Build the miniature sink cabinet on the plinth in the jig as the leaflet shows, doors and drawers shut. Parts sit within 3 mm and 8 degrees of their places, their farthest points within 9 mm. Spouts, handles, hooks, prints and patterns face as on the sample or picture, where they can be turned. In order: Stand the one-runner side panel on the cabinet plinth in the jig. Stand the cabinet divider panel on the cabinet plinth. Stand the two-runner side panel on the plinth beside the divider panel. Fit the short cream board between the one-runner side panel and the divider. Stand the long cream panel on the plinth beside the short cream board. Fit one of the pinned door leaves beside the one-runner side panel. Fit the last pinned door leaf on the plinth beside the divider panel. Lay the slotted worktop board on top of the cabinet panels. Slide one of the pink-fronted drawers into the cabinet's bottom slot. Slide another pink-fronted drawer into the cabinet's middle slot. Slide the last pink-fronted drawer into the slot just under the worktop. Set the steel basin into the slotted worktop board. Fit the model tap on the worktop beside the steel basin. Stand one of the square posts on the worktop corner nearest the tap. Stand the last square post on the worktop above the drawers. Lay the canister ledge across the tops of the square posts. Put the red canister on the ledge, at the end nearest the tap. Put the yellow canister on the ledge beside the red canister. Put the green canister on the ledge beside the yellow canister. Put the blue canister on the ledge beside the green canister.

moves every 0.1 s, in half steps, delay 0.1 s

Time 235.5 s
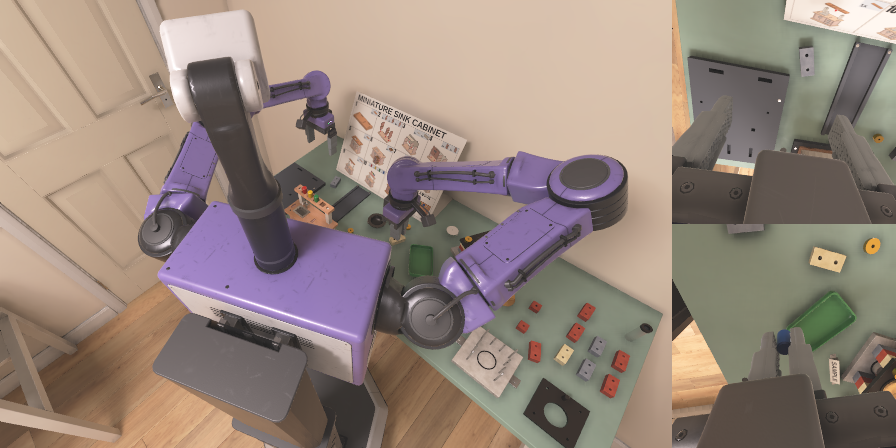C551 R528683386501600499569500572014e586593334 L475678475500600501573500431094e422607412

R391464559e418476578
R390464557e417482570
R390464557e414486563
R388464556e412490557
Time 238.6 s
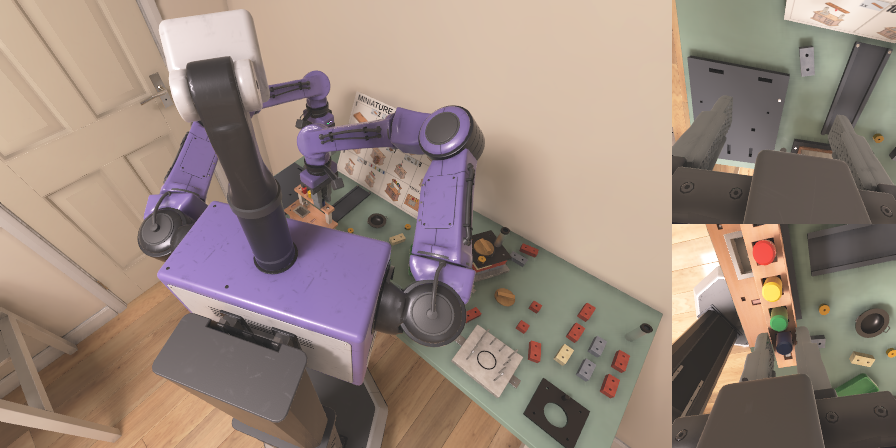C551 R478676410499600500569501572024e543591366 L475677475500600500573500431094e422607412

R500488500
R501474498
R504458495e510484487
R510450487e517478481
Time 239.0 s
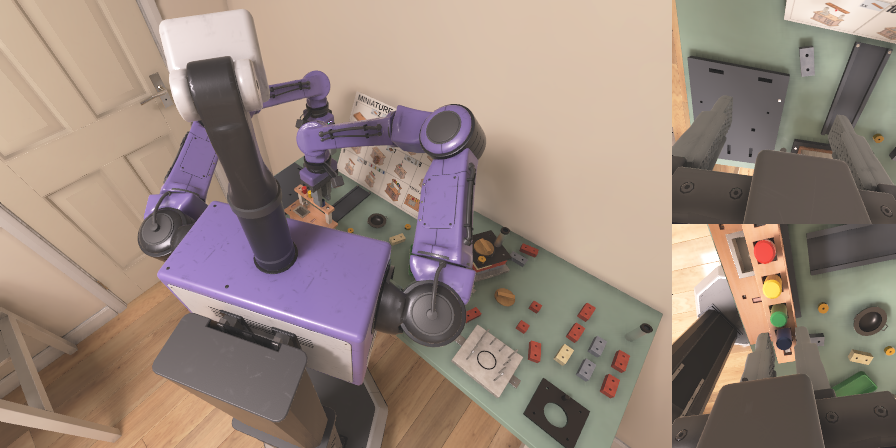C551 R478674410499600500569501572023e543590365 L475678475500600500573500431094e422607412

R525462472e533476475
R541476452e547472468
R560494433e564474458
R572500420e574476450
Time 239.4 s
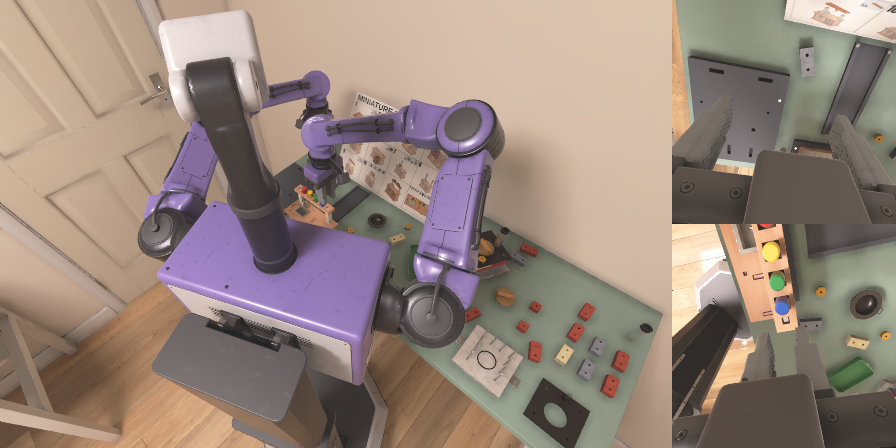C551 R483667404499600501569500572023e549585361 L475677475500600500573500431094e422607412

R578504412e580480441
R579506410499500497540e577484438
R569510421499500497540e567492442
R554516436498500499540e553498453
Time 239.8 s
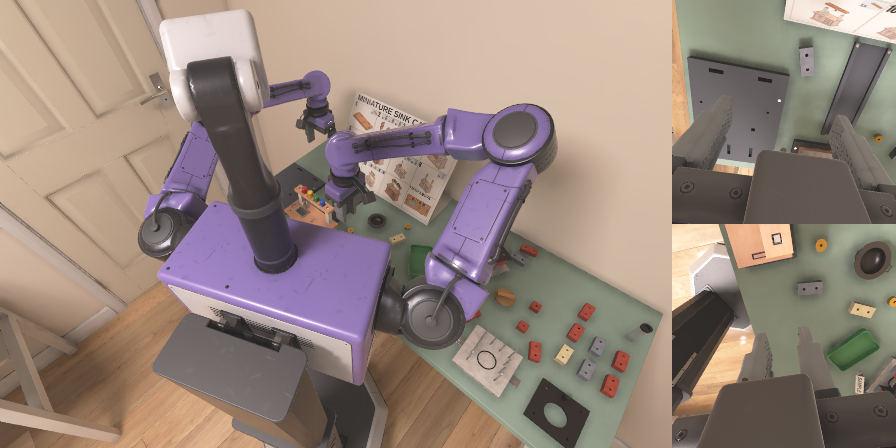C551 R497668388499600501569500572044e563581350 L475677475500600500573500431094e422607412

R536522459498500499535e533504475
R519524478e517506492
R508518492
hold
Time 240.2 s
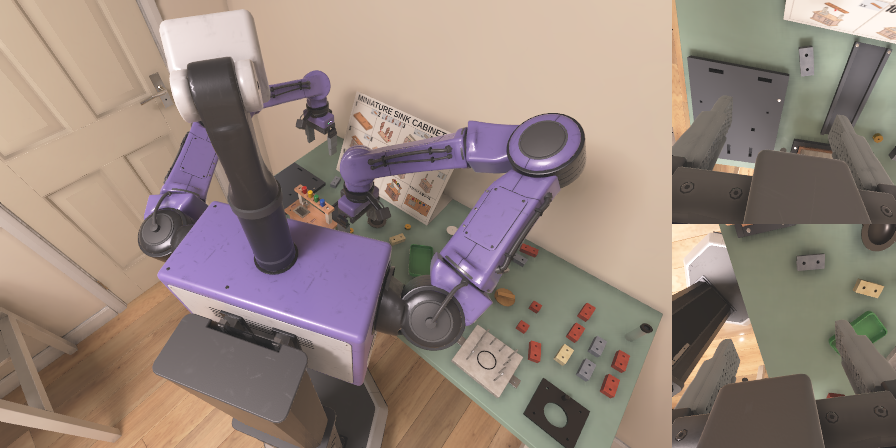C551 R503672381499600501569500572094e571581344 L475677475500600501573500431094e422607412

R500502500
hold
hold
hold
hold
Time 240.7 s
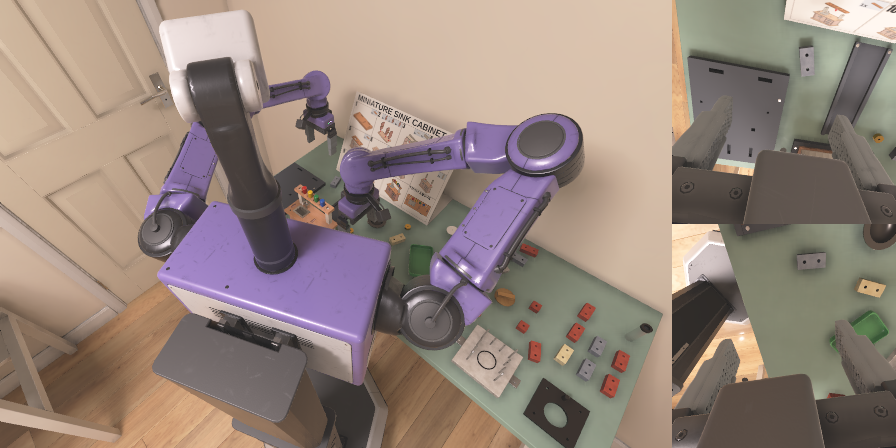C551 R504672381500600500569500572094e571582344 L475677475500600501573500431094e422607412

hold
hold
hold
hold
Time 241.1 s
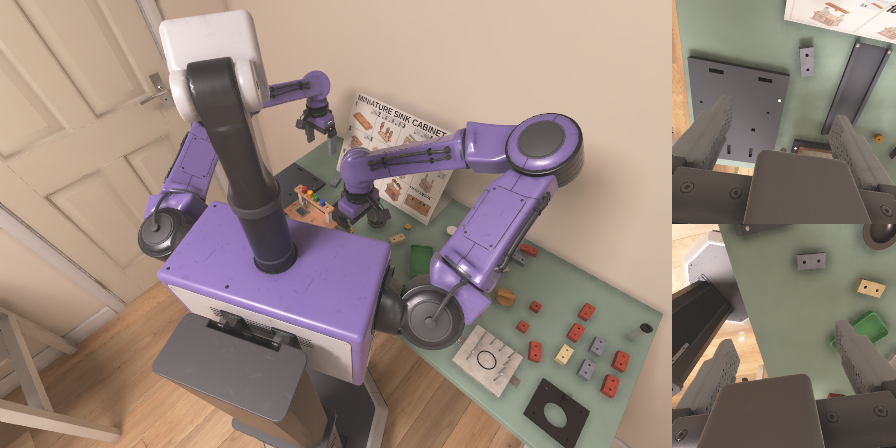C551 R503672381500600500569500572094e571582344 L475677475500600500573500431094e422607412

hold
hold
hold
hold
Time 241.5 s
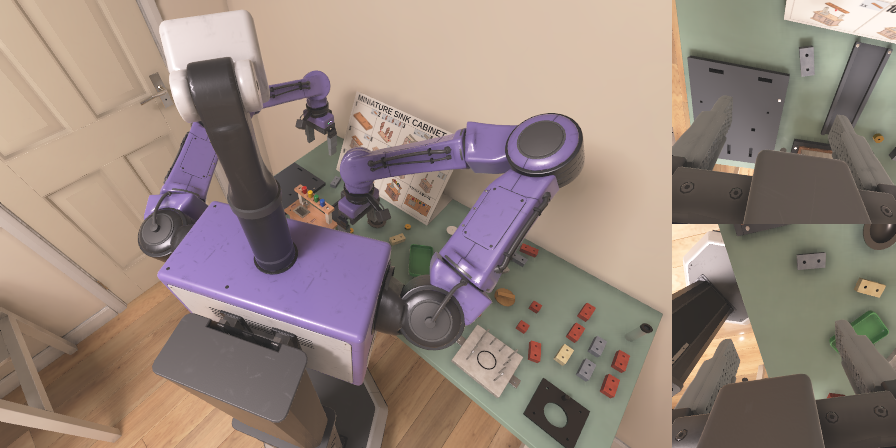C551 R503672381500600500569500572094e571582345 L475677475500600501573500431094e422607412

done
